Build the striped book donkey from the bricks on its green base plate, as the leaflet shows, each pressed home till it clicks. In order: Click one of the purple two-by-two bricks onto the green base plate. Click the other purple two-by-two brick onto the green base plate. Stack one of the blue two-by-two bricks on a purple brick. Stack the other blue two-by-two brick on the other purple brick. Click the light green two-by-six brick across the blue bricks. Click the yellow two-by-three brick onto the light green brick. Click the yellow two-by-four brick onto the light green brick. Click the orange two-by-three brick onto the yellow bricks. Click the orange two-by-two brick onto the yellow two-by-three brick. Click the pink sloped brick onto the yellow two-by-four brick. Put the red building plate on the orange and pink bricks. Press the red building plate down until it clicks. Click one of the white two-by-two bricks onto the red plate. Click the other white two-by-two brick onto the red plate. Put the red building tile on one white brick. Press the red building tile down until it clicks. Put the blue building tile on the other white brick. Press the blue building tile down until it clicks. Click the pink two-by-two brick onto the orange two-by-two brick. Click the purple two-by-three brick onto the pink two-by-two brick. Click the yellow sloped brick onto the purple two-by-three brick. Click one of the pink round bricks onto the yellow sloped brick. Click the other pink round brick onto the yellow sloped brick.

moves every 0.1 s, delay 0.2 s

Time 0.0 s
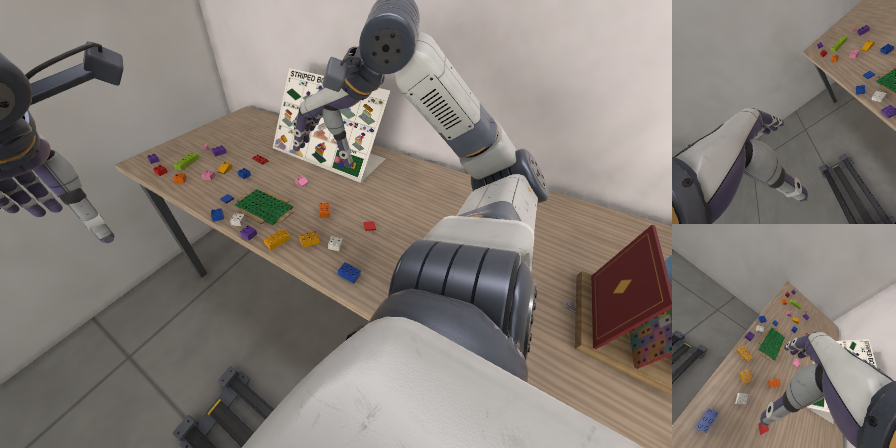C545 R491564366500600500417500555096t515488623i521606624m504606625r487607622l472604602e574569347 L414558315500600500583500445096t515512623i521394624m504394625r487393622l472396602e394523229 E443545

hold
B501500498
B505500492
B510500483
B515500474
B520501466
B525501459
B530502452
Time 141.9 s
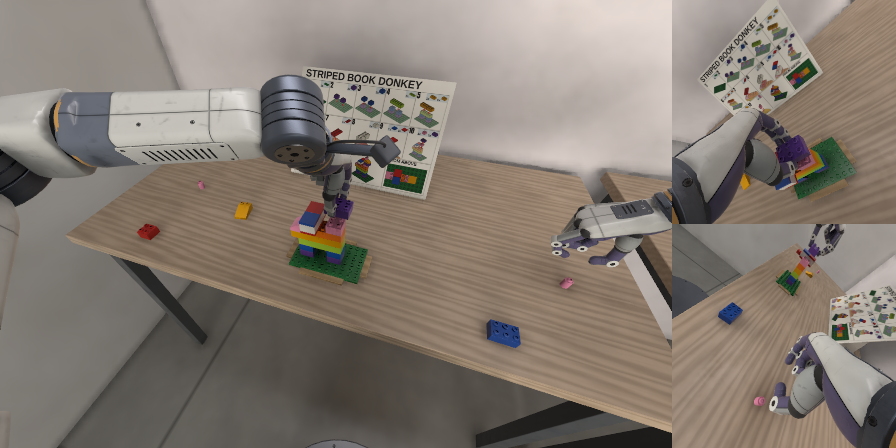C545 R609599326500600500405500532018t517523606i517570608m506543574r490540566l478539559e638551241 L498581344500600500468500405025t515475624i523435626m507435625r490457556l478458551e406533310 E498546

L500506500
L500504501
L500503500
hold
hold
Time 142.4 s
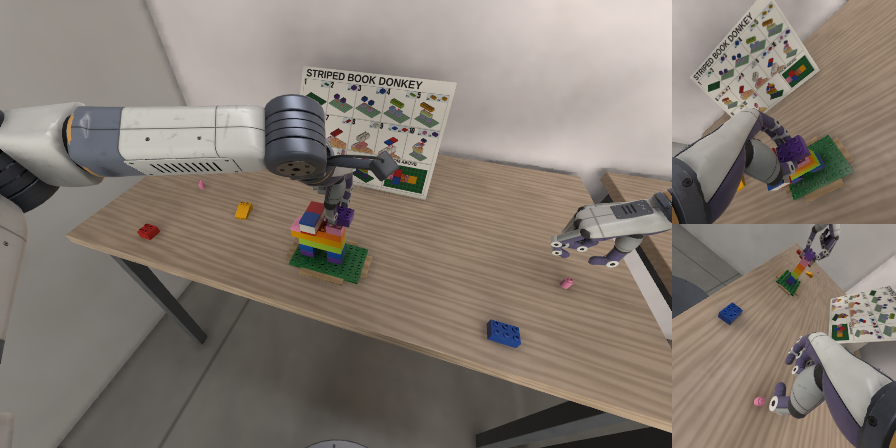C545 R609599326500600500405500532018t517523606i517570608m506543574r490540566l478539559e638551241 L498584344500600500468500405025t515475624i523435626m507435625r490457556l478458551e406535310 E498546

hold
L499502500500499498500
L499504500500498496500
L499506500
L500505500500499499500
L500506500
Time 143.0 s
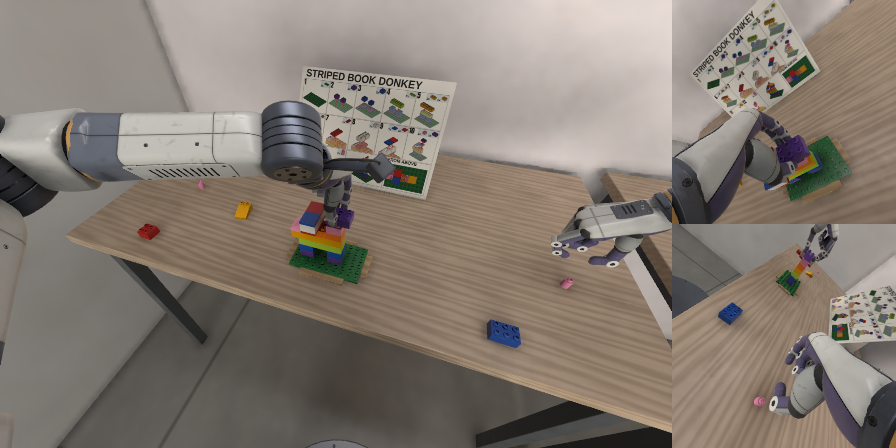C545 R609599326500600500405500532018t517523606i517570608m506543574r490540566l478539559e638551241 L498586344504600500469501405025t515475624i523435626m507435625r490457556l478458551e405537310 E498546

L500508500
L500511500
L500513500
L500511500
hold
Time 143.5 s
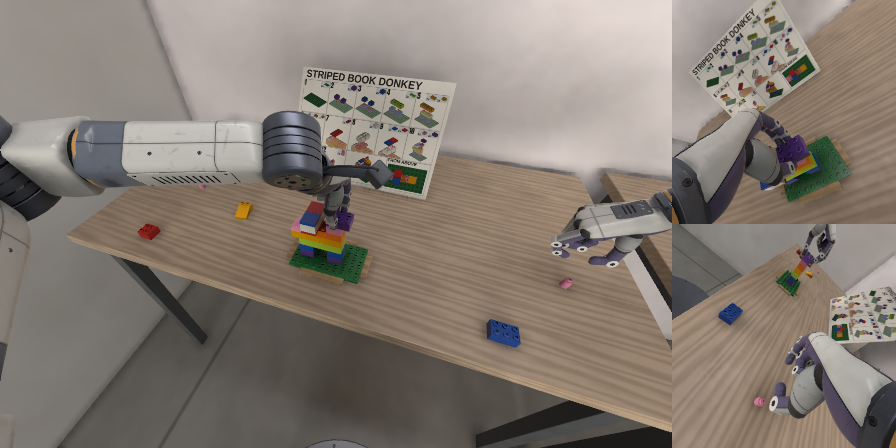C545 R609599326500600500405500532018t517523606i517570608m506543574r490540566l478539559e638551241 L498587345504600501470502405025t515476624i523436626m507435625r490457556l478458551e405538311 E498546

hold
Rt500500502i500501502
Rt500495508i500508510m500501511
Rt501484516i502521516m499511531
Rt500475516i506530513m499540547
Rt498474508m501559537
Rt499481501i505509501m501550517
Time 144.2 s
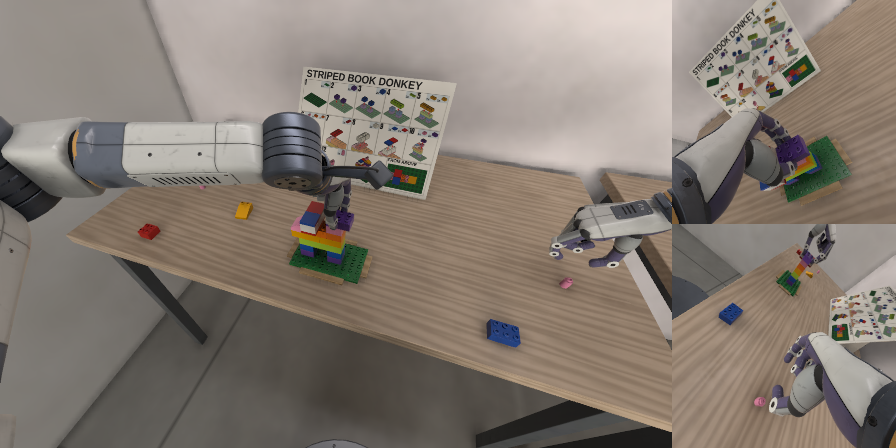C545 R609599326500600500405500532040t518513619i517587623m505548598r490540566l478539559e638551242 L498587345504600501470502405025t515476624i523436626m507435625r490457556l478458551e405539311 E498546

Rt498490498i502503499m501524502
Rt499495499i501503499m500508499
hold
hold
Rm500501500
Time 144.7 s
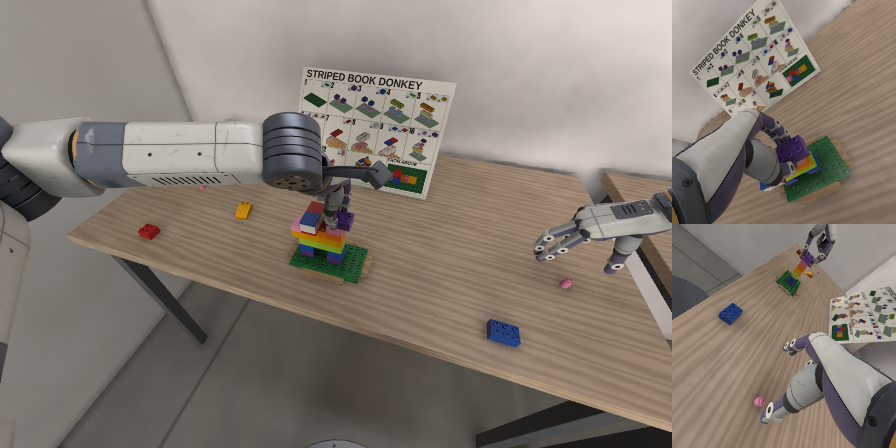C545 R609599326500600500405500532096t515488623i523603625m506605625r490540566l478539559e638551242 L498587345504600501470502405025t515476624i523436626m507435625r490457556l478458551e405539311 E498546

hold
hold
R512511502t500512501i500493500m500493500 L500505500t502477493i499513496m499510496
R522522503t500516501i500488500m500488500 L500501500500500500500t500493499i500504499m500503499
R521530503t500514501i500488500m500488500 L500500500t500501500i500499500m500499500
R513529502500499500500t500512500i500489500m500488500 L499498500t500503500i499496500m500497500
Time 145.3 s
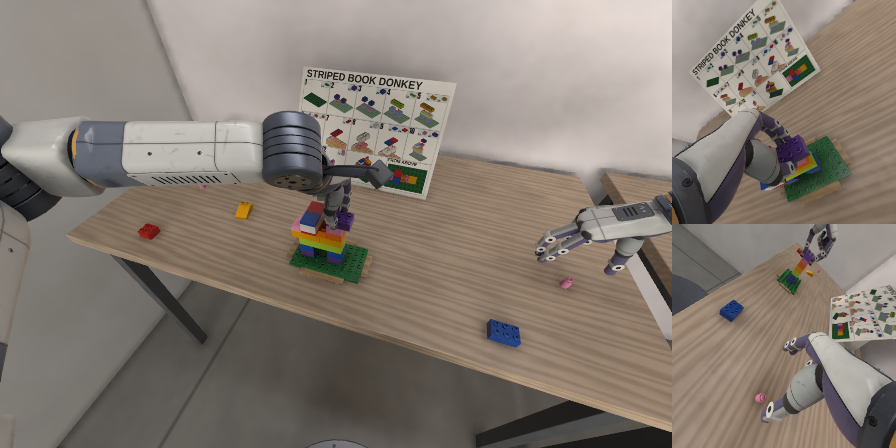C545 R615605326500600500405500532080t515501624i523594625m506597625r490540566l478539559e638551241 L498587344504600501470502405027t515477624i524435626m507434625r490457556l478458551e405538310 E498546

R506519500t500514500i500488500m500488500 L497486501500502500500t500504500i499494500m500495500e495490496
Rt500513500i500488500m500488500 L492474505500506500500t500511500i500486499m500487500r500503503l500501501
Rt500511500i500488500m500488500 L477476515500518501500t500507500i500489499m500490500r500502506l501502505
Rt500509500i500489500m500488500 L461487524500529501500t500503500i501494500r500501505l501503505
Rt500502500i500495500m500493500 L450498532500533500500r500500503l501501506
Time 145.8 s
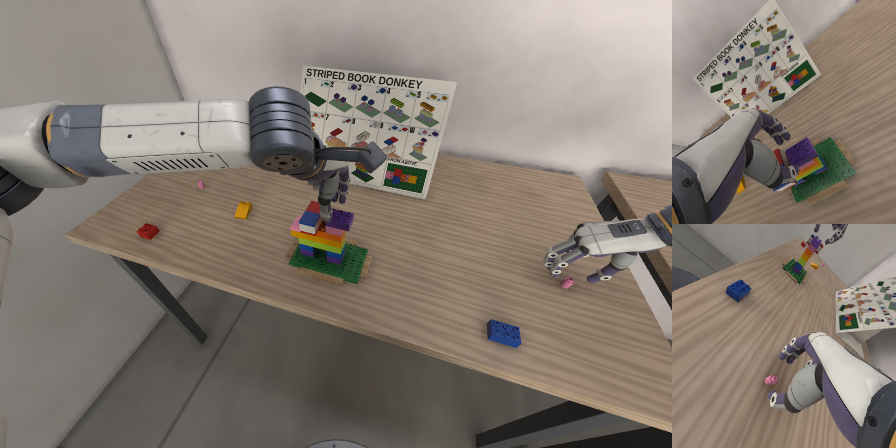C545 R617611327500600500405500531047t515517625i523578625m506580625r490540566l478539559e637552243 L493579347503600500459501409048t515486624i523422625m507423625r490460559l478459552e399535307 E498546

Rt500502500i500496500m500495500 L447504534500533500500i500501500r500499504
Rt500499500i500499500m500499500 L448509534500532501500t500499500
Rm500499500 L447512534501532501500r500500502l500500502
R500501500t500503500i500498500m500498500 L446517534501532501500r500500502
Rt500501500i500499500 L445522535501533501500
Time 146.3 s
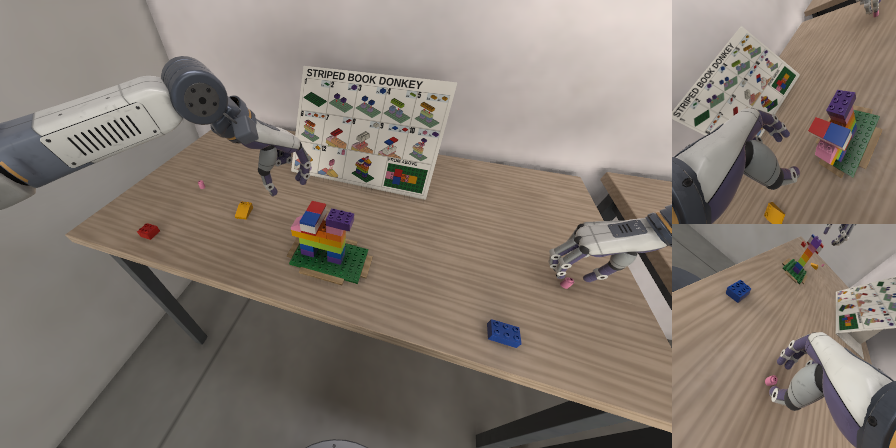C545 R617611327500600500405500531036t515521625i523571625m506572625r490540566l478539559e638552243 L464582365502600498413501451048t515485624i523422625m507421625r490459565l478461559e385546299 E498546

Rt500504499i500498499 L449526533501533501500r500501501e518516514
Rt500501500i500501500 L453529531501531501500e527510520
L459533527501528501500
L467538521501525501500
L475540515501520501500
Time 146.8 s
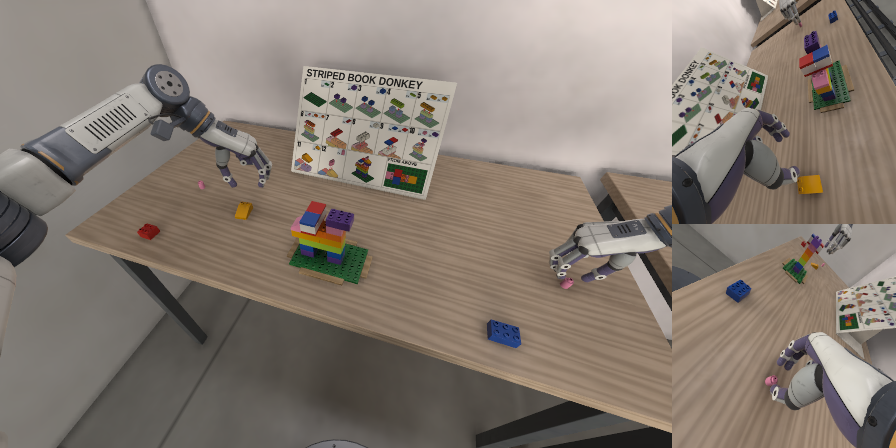C545 R617611326500600500405500531032t515523624i523570625m506570625r490540566l478539559e638552243 L440596381501600499400501502048t515485624i523422625m507421625r490460566l478461559e395554306 E498546

L486537509501512501500
L495531503
L499517501
L499506500
hold
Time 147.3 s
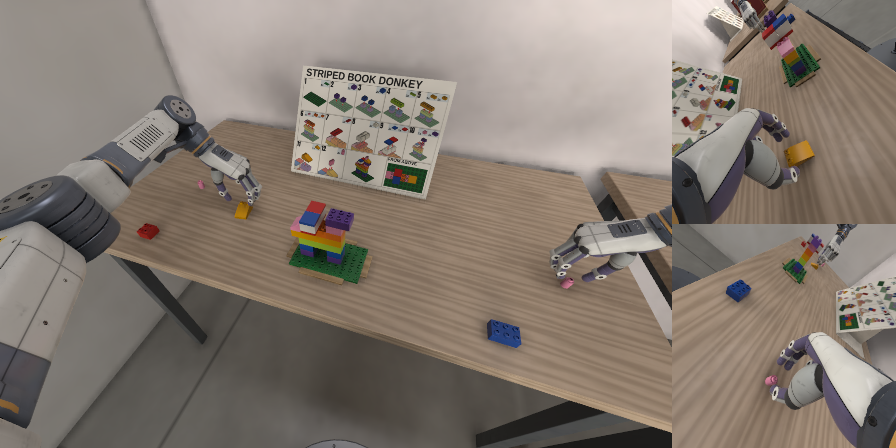C545 R617611326500600500405500531032t515523625i523570625m506570625r490540566l478539559e638552243 L435611384501600500401501517048t515485624i523422625m507421625r490460566l478461559e408561312 E498546

hold
L500501500t500499500i500501500m500501500
L502506500t500495500i500505500m500505500
L504512499
L504516499t500495500i500505500m500505500
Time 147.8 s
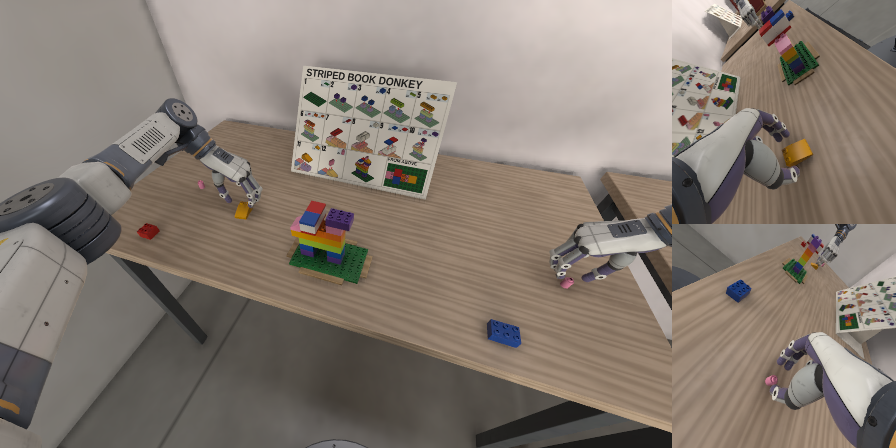C545 R617611327500600500405500531032t515523625i523570625m506570625r490540566l478539559e638552243 L436613384500600500401500517042t515482624i523425625m507424625r490460566l478461559e408561312 E498546

L501516499t500496500i500505500m500505500
L500510500t500496500i500505500m500505500
L500504500t500496500i500505500m500505500
Lt500496500i500505500m500505500
L500500500t500501500i500505500m500505500
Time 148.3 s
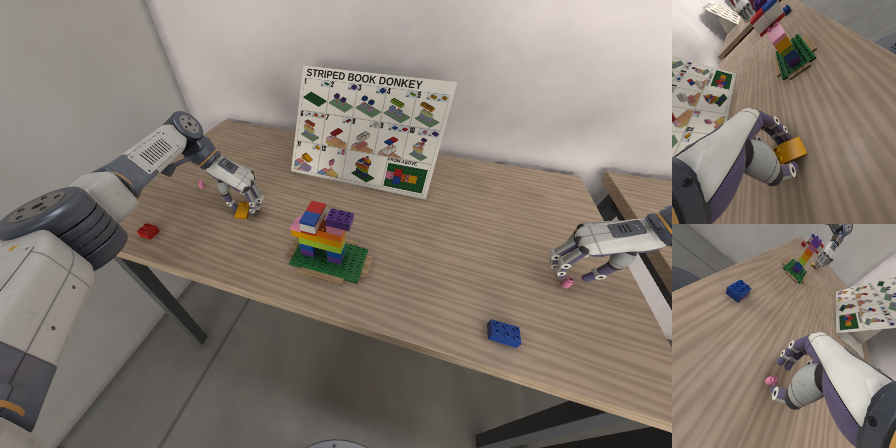C545 R617611326500600500405500531032t515523625i523570625m506570625r490540566l478539559e638552243 L436618384500600500401500517030t515477625i523432625m507432625r490460566l478461559e408564312 E498546

Lt501494499i500502499m500502499
L500498500t502481495i499507498m499506497r500499498l501500498
L501485500500499500500t503469490i498511496m499510495r500500497
L503470498500498500500t503469489i498514496m499513495r500500497l501500497e487484495
L510456494500491500500t503470489i498516495m500514494r500500497
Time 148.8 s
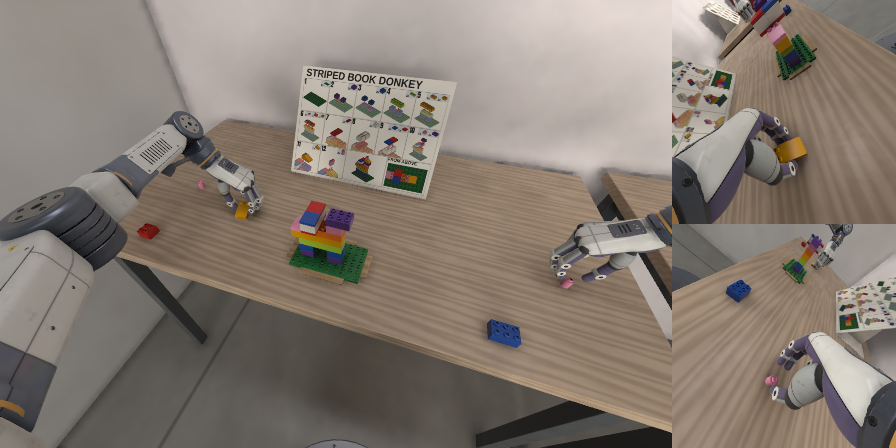C545 R617611326500600500405500531032t515523625i523570625m506570625r490540566l478539559e638552242 L437614383500600500401500516026t515474624i523433625m506433625r490460564l479461558e407563311 E498546

L519452488500484500500r500500497l501500498
L528451481500479500500r500500497l500500498
L535455477500476500500r500500497l500500498
L541461474500474499500e473481482
L545465472500473499500r500499497l500499498
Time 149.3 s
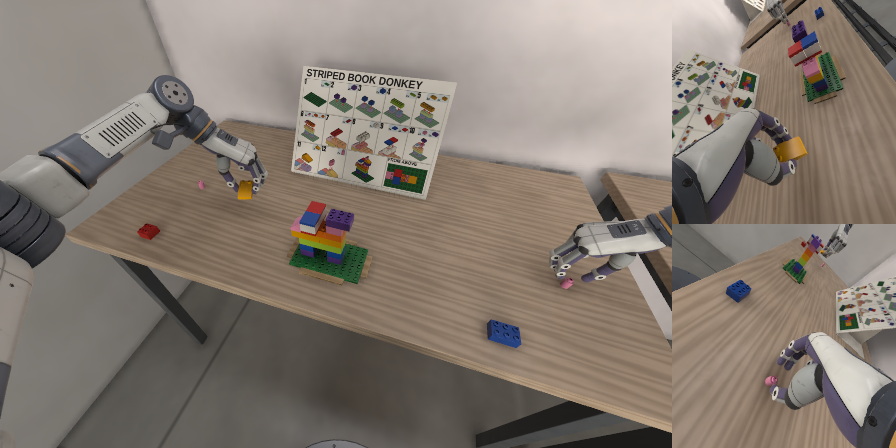C545 R617611326500600500405500531032t515523625i523570625m506570625r490540566l478539559e638552243 L449590375499600500401499483025t515474624i523433625m507433625r490460559l479461554e392555304 E498546

L546469470500473499500
L548472469500473499500
L549476469499472499500r500499499l500499498
L551479468499471499500e513470506
L552483467500469499500e522466510
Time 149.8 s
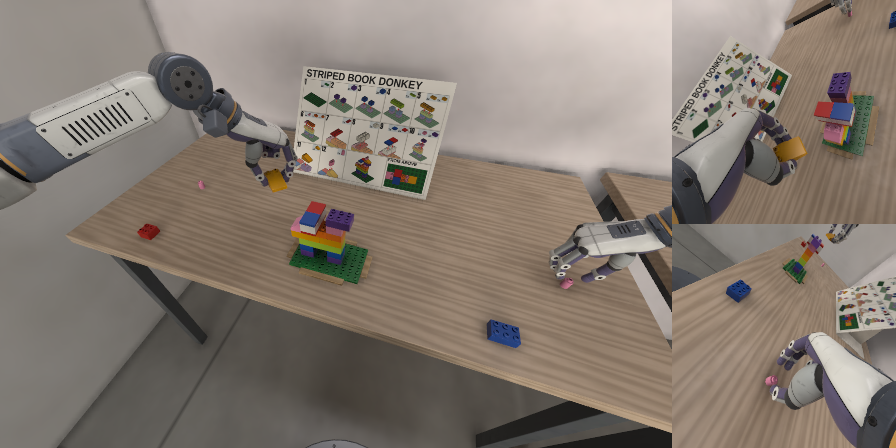C545 R617611326500600500405500531032t515523625i523570625m506570625r490540566l478539559e638552243 L474576360500600500421500439025t515474624i523433625m507433625r490459557l478459551e387543300 E498546

L552487468500468500500r500498499l500499500
L547494471499469500500
L539501476499472499500
L525510484500480499500
L513517492500489500500
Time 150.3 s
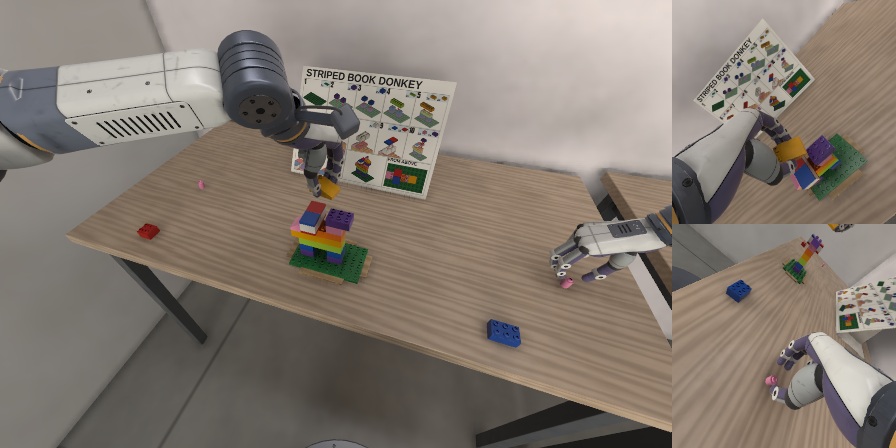C545 R617611327500600500405500531032t515523625i523570625m506570625r490540566l478539559e638552243 L497572345500600500462500408025t515474624i523433625m507433625r490457556l478458551e403528307 E498546

L504517497500496500500
L501513499
L500508500
L500506500e500499500
L500504500
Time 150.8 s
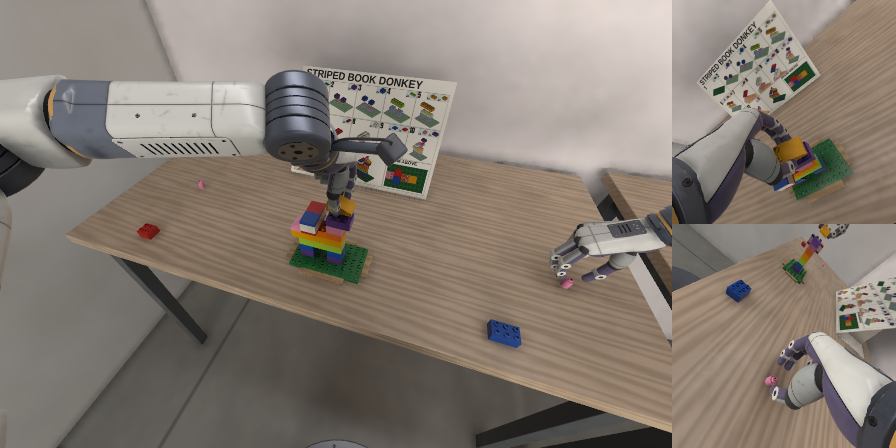C545 R617611326500600500405500531032t515523625i523570625m506570625r490540566l478539559e638552243 L499579344500600500467500405025t515474624i523433625m507433625r490457556l478458551e408529309 E498546

L500503500
hold
hold
hold
L498502499501500499500
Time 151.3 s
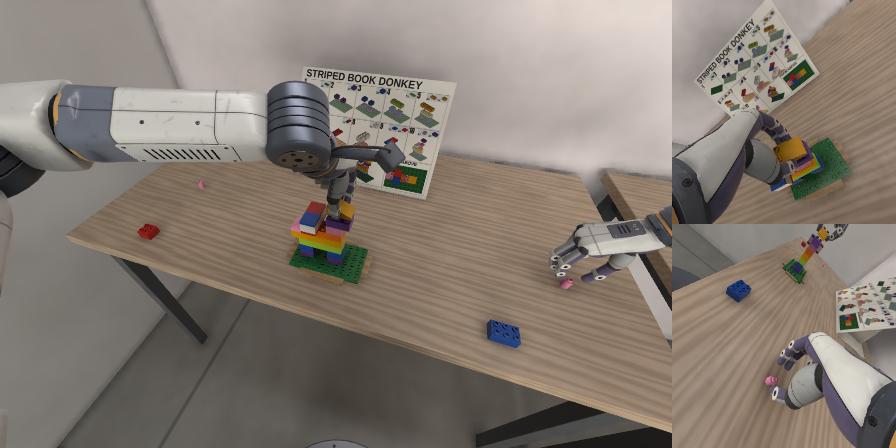C545 R617611326500600500405500531032t515523625i523570625m506570625r490540566l478539559e638552243 L499580344500600500467500405025t515474624i523433625m507433625r490457556l478458551e408529309 E498546

L497505499501500497500t502471490
L498506499
L499506500
L500507500
L500511500
L500514500
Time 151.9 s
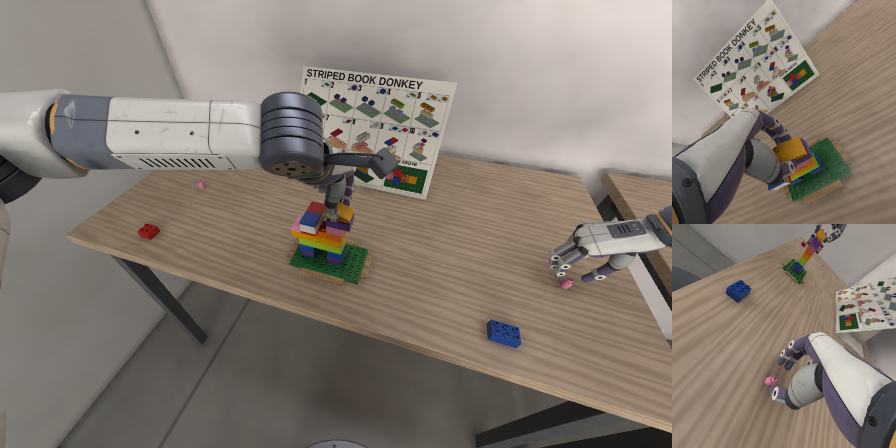C545 R617611327500600500405500531032t515523625i523570625m506570625r490540566l478539559e638552243 L498582344503600501467502405025t515474624i523434625m507433624r490457556l478458551e406531309 E498546

L500517501
L500514500
Lt503470489m499514495
hold
hold
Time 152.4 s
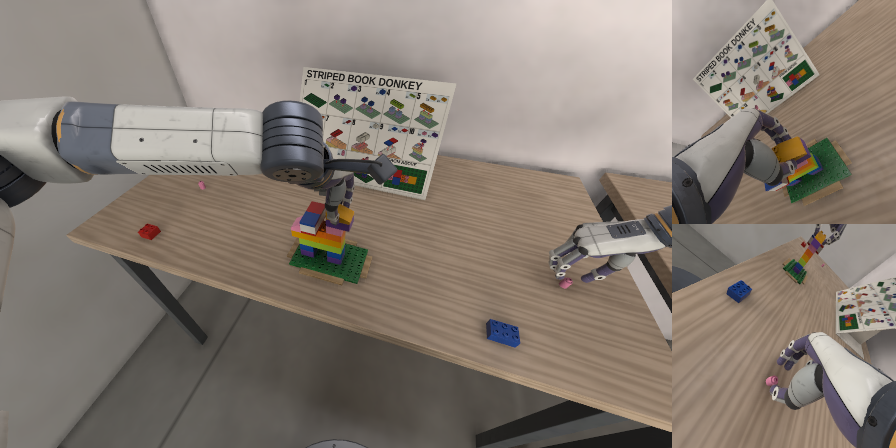C545 R617611327500600500405500531032t515523625i523570625m506570625r490540566l478539559e638552243 L499584344503600502468503405025t515474624i523434625m507434624r490457556l478458551e406532310 E498546

hold
R503505501t500505500i500495500m501495500
R504510501
R504514501t500505500i500495500m500495500
R501514501t500505500i500495500m500495500
R500509501t499505500i500495500m500495500
Rt499504500i500495500m500495500
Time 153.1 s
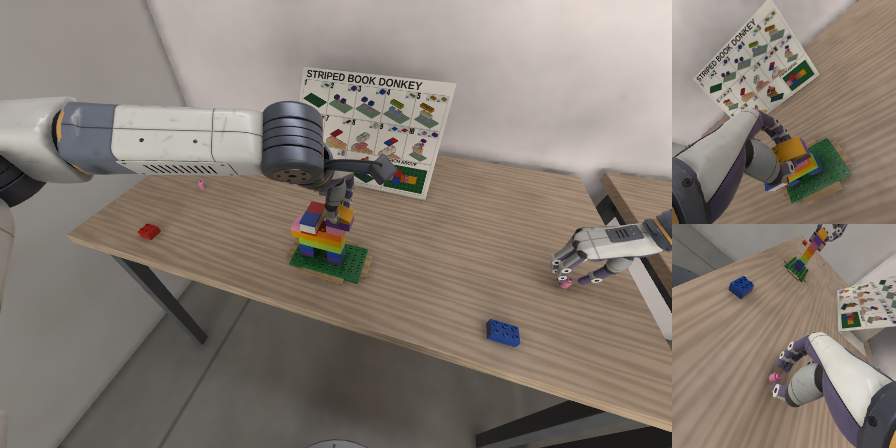C545 R618615327500600500405500531021t516528625i523565625m506565625r490540566l478539559e638552244 L499584344503600502468503405025t515474624i523434625m507434624r490457556l478458551e406532310 E498546

Rt500505500i500494500m500494500
Rt500505500i500494500m500494500
Rt500501500i500494500m500499500
Rt500504498i500498499m500498498
Rt501509497i499498498m499496497r500500499l501500499
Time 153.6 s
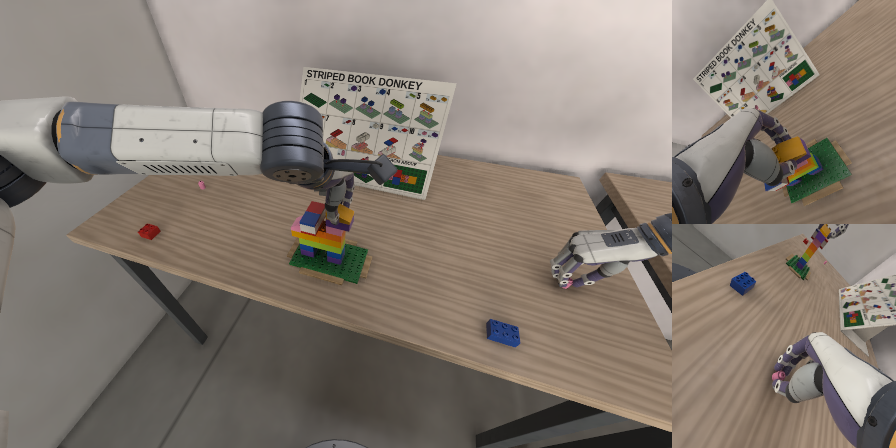C545 R618616326500600500405500531010t515533625i524557626m507558626r490540566l478539559e638552244 L499584344503600502468503405025t515474624i523434625m507434624r490457556l478458551e406532310 E498546

Rt501513496i499497498m499494497r500500497l501500497
Rt501510498m500495499
Rr500500497l501500497
Rt501508498m500495498r500500497l500500498
Rl500500498
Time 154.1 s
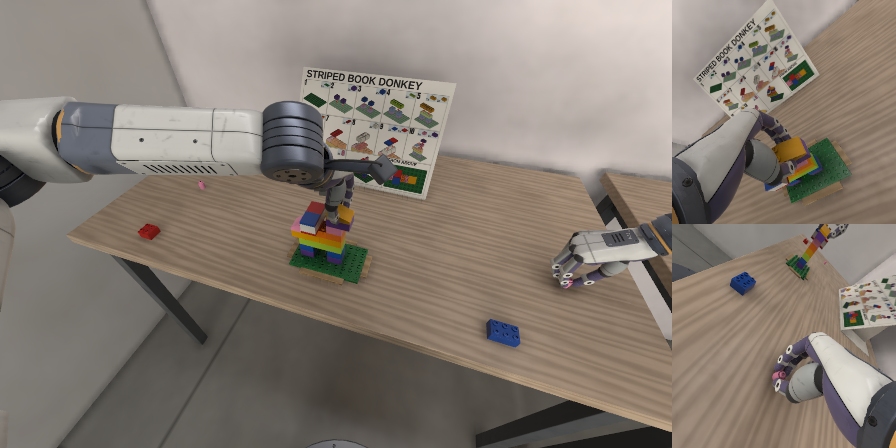C545 R618617326500600500405500531008t515535625i524557625m506558626r490540563l479539557e638552244 L499584344503600502468503405025t515474624i523434625m507434624r490457556l478458551e406532310 E498546

R500502502t500508497r500500497l500500498
R500502503
R500502503r500501497l500501498
hold
hold
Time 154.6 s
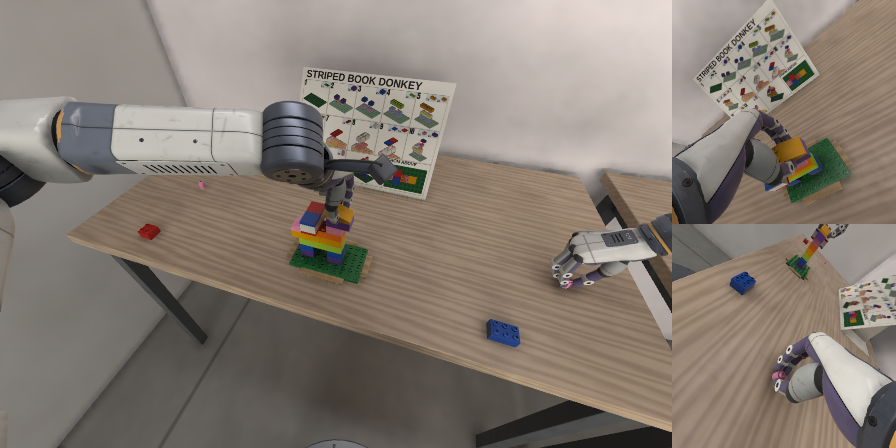C545 R618617327500600500405500531008t515534624i524557625m506558626r490540559l479540554e638552244 L499584344503600502468503405025t515474624i523434625m507434624r490457556l478458551e406532310 E498546

R499486502r499501499l500501499 L500506500499500500500t501484496i499508498m499507498
R495470503 L500501500500500500500t500501500i500501500m500501500
R483457504 L499500500t500502500i500498500m500498500
R470454504r500502499 L499498500t500503500i500496500m501496500
R458455505 L496487502500499500500t500507500i500492500m500492500r500501502l500501501
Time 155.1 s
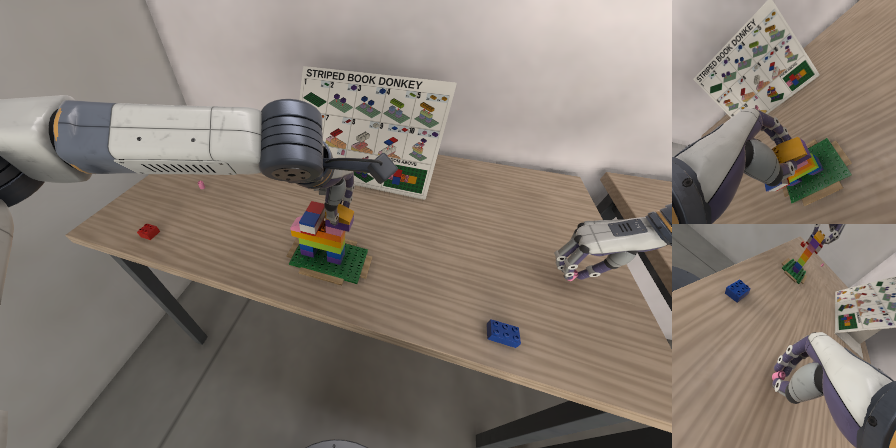C545 R615606327500600500405500531008t515534624i524557625m506558625r490541557l478541552e638551243 L498583343503600502468503405029t515477624i523433625m507432624r490457556l478458551e405532309 E498546

R450460506 L489475507500497500500i500492500m500492500r500503503l501502505
R445466507 L472477519500492500500t500504500i501495500m499495501r500501505l500501503e484488488
R443470507 L456487530500488500500r500501503l501501505
R442473508 L446498536499487501500r500500502l501501504
R440476508e494489530 L444503537499487501500r500500502e485505491
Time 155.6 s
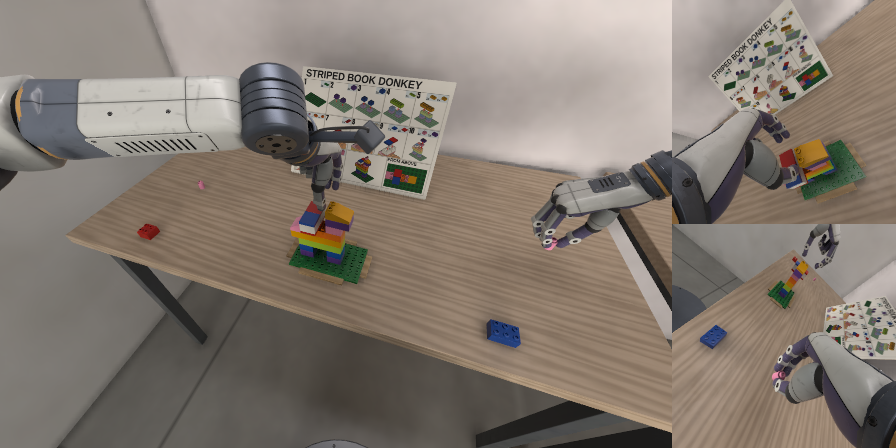C545 R590586331500600500405500531008t515534624i524557625m506558625r490543556l478541552e637550250 L488575351503600503477503403044t515483624i524424625m506424625r490459560l478460555e399528305 E498546

R439478508e491486534 L444506538500488501500r500500502l500501502
R440479508500501500500e488484537 L445507537500488500500r500500502
R439482508t500510497 L444510537500488500500r500500502l500500501
R437483508i499495498l500501499 L444511537500488501500r500500502
R437485508t500511497m500495498 L444513537500489501500r500500502
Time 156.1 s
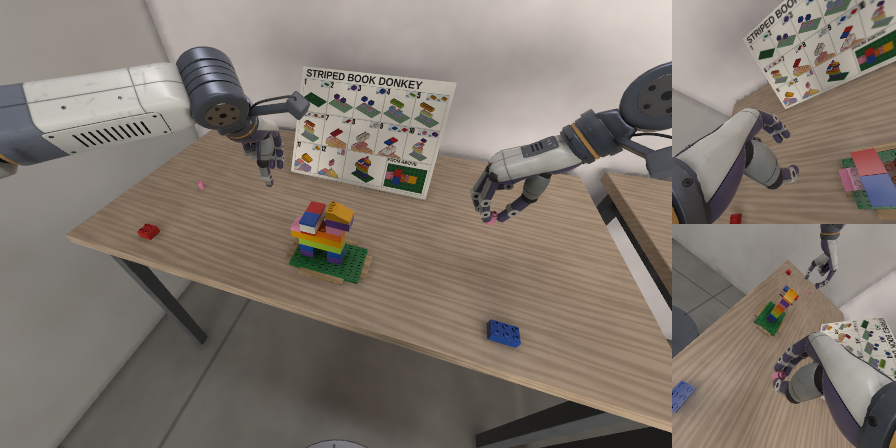C545 R558574335501600500405501532008t515534624i524557625m506558625r490543556l478541552e632544269 L459578370502600501499501400044t514483624i524424625m506424625r490459564l478461559e388533299 E498546

R437486508e473483543 L445514537500489500500e492510496
R437488508e469481542 L445516536500489500500e496509499
R436489508t500512496m499494497e464481542 L445517536500488501500e499507500
R436491508e460482540 L446520536500488501500
R436493509 L447522536500489500500
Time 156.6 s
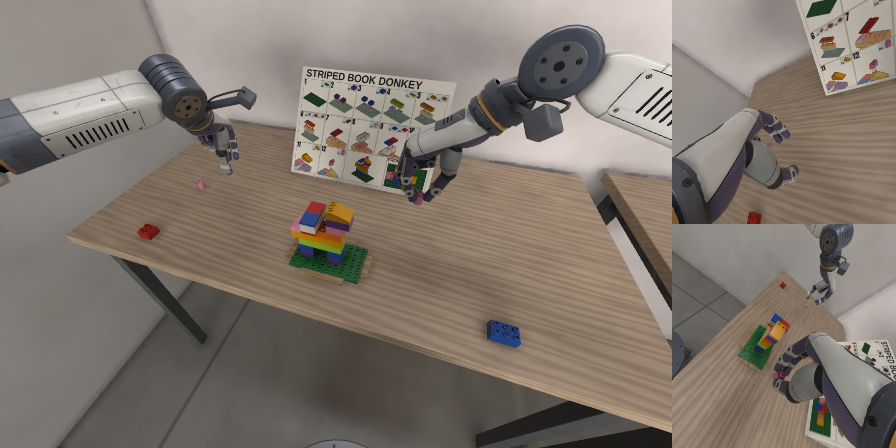C545 R526567339501600500405501532008t515534624i524557625m506558626r490543556l478542551e617535291 L430585389501600500519500402044t514483624i524424625m506424625r490459565l479461559e385538297 E498546

R440497508 L449526535500489500500
R446503507 L451529534501488501500
R462511504 L456533531501488501500
R480518503e487502509 L464536526500489501500
R493517501 L477535517500493501500
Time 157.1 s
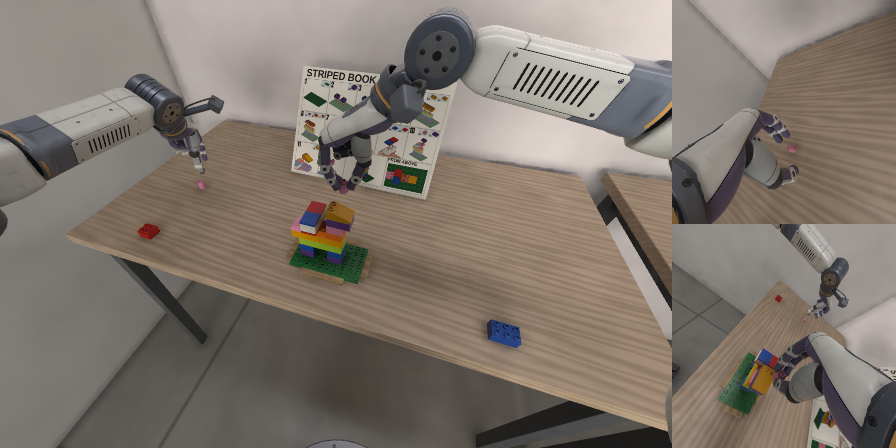C545 R497567342501600499405501532007t515535624i524557625m506558625r490543556l478542551e596530308 L404599406501600500539499408044t514483624i524424625m506424625r490459565l479461559e392547303 E498546

R499513500 L489530510501496501500
R500508500 L496517504
R500505500
R500504500
R501503500 L501501500
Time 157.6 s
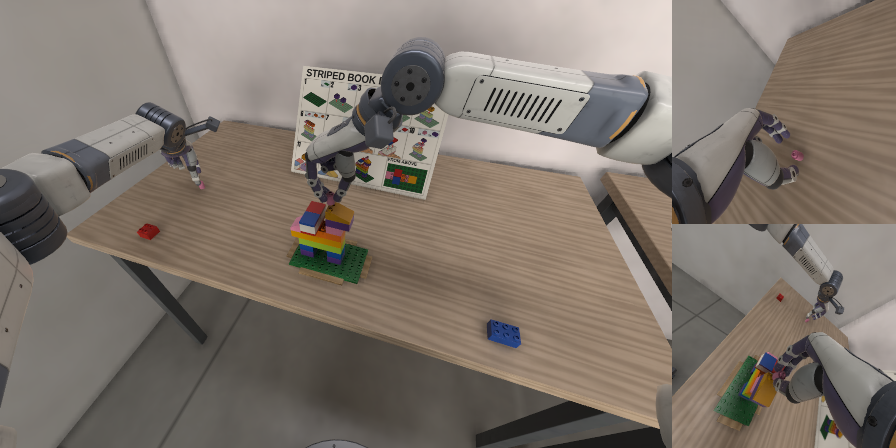C545 R495574343500600500405500532007t515535624i524557625m506558625r490543556l478542551e595532309 L397611411500600500546500411044t514483624i524424625m506424625r490459565l479461559e397554307 E498546

hold
hold
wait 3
R500500499
R500499498
hold
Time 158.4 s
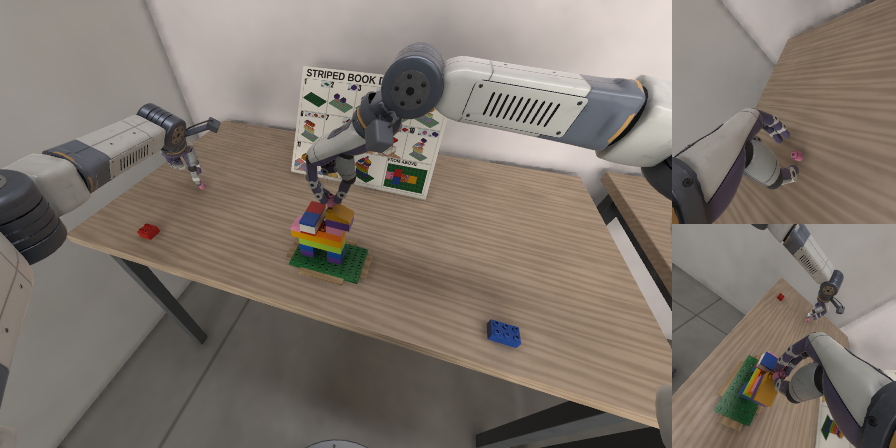C545 R495574343500600500405500532007t515535624i524557625m506558625r490543556l478542551e595532309 L397611411500600500546500411044t514483624i524424625m506424625r490459565l479461559e397554307 E498546

hold
hold
R500501498501500501500
R500501496503500502500
R500502496
R500502498
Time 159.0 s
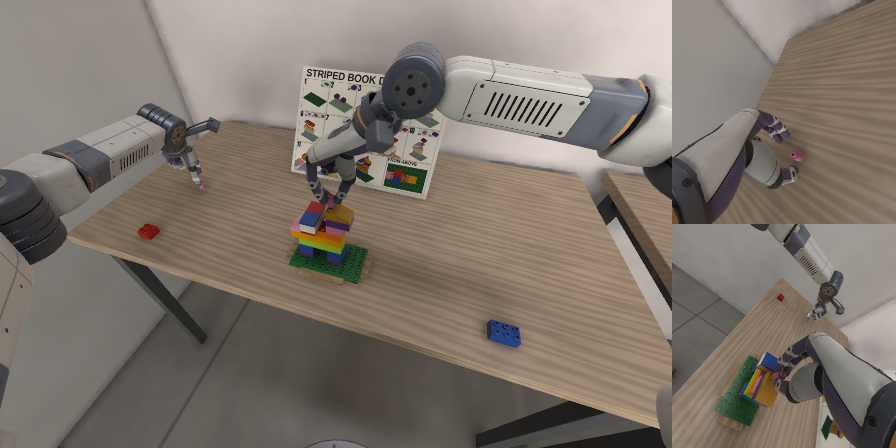C545 R495574342499600501405499532007t515535624i524557625m506558625r490543556l478542551e596532308 L397611411500600500546500411044t514483624i524424625m506424625r490459565l479461559e397554307 E498546

R500503500
R500504501
R500505500
R500505500
R500505500
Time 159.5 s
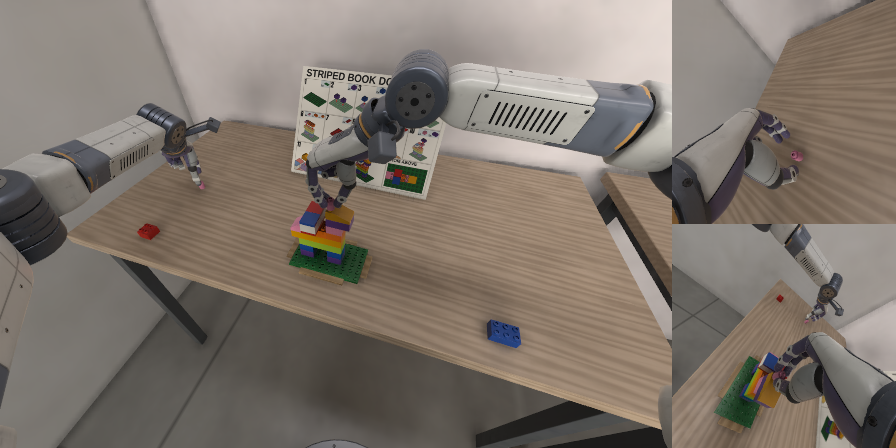C545 R495576341498600503405498532007t515535624i524557625m506558625r490543556l478542551e597533308 L397611411500600500546500411044t514483624i524424625m506424625r490459565l479461559e397554307 E498546

hold
R500505501
hold
hold
R500502500
R500500500500500500500
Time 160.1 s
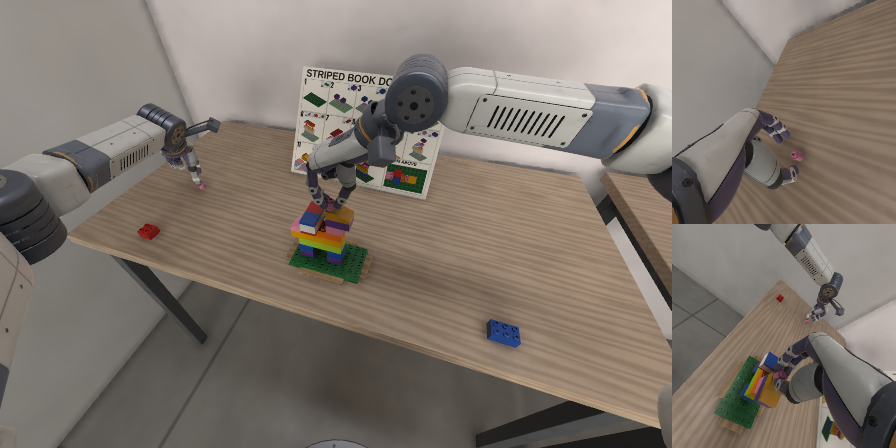C545 R495576342498600503405497532007t515535624i524556625m506557625r490543556l478542551e597533308 L397611411500600500546500411044t514483624i524424625m506424625r490459565l479461559e397554308 E498546

L500500501
hold
hold
hold
R500499500
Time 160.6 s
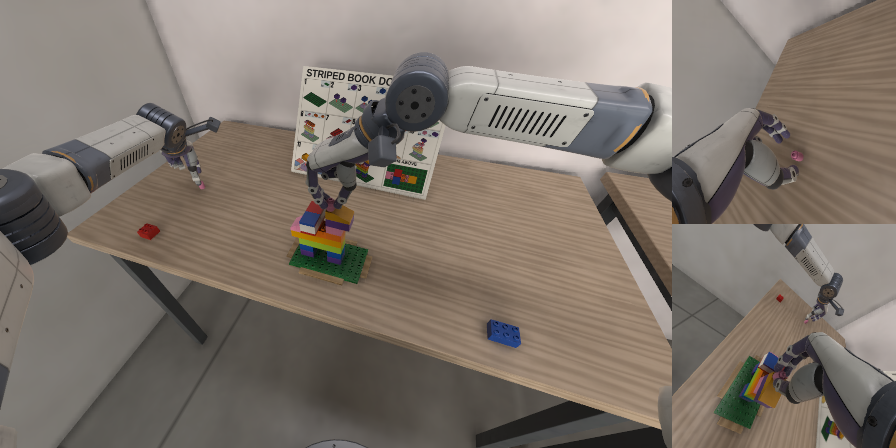C545 R495576341498600503405497532007t515535624i524556625m506557625r490543556l478542551e597533308 L397611411500600500546500411044t514483624i524424625m506424625r490459565l479461559e397554307 E498546

R500498500
Rt500511497i499494498
hold
hold
R499500502498500499500
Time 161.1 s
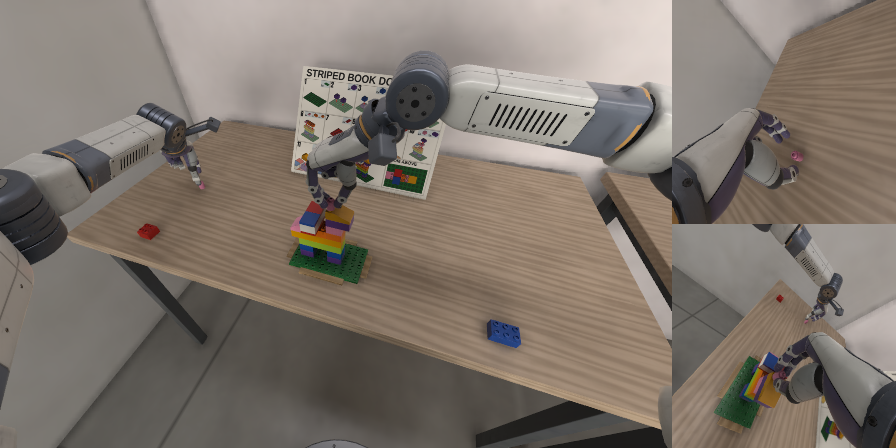C545 R495575341498600503405497532007t515534624i524556625m506558625r490543556l478542551e597533308 L397611411500600500546500411044t514483624i524424625m506424625r490459565l479461559e397554307 E498546

R499500503496500498500
R499501502497500498500
R500502500
R500504500
R500505500
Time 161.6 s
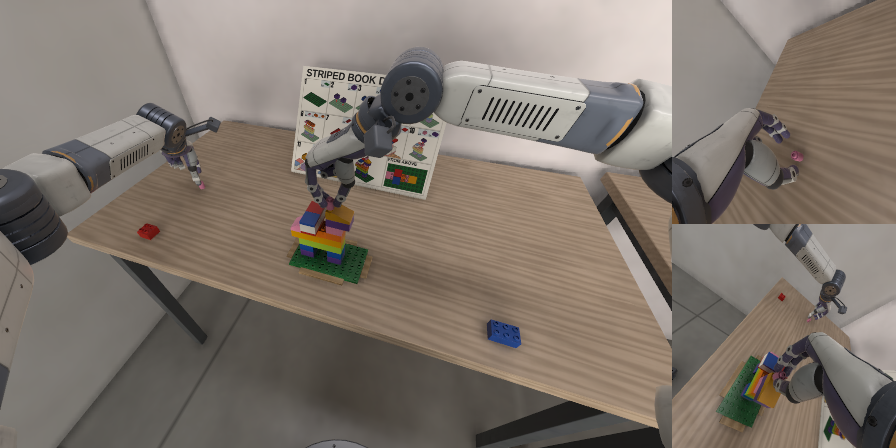C545 R495576342500600499405500532007t514534624i524556625m506558625r490543556l478542551e595533309 L397611411500600500546500411044t514483624i524424625m506424625r490459565l479461559e397554307 E498546

R500505500
R501506500
hold
hold
hold
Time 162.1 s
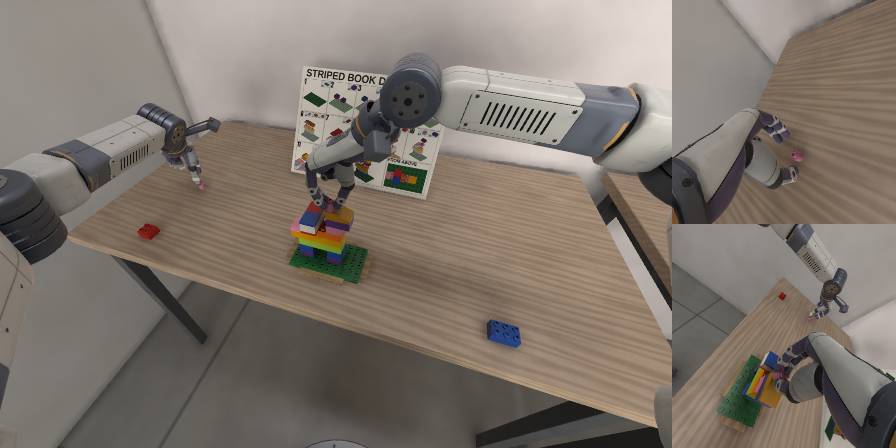C545 R495577342500600500405500532007t514535624i524556625m506558625r490543556l478542551e595534309 L397611412500600500546500411044t514483624i524424625m506424625r490459565l479461559e397554308 E498546

R500503500
R500504500
hold
hold
L502506500t501495500i500505500m500505500
L504510499
